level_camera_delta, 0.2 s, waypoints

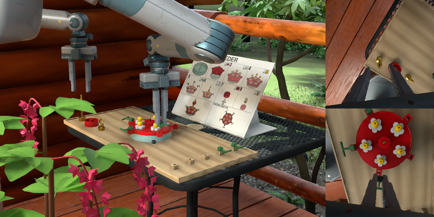R -5 466 1515, 2 100 -5, 93 0 36, 13. L -322 416 1781, 0 100 0, 98 0 -20, 49. Camera 1292, 0 27 96, 100 0 0

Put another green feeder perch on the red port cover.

R495505504500501500487 L500500500500501500500
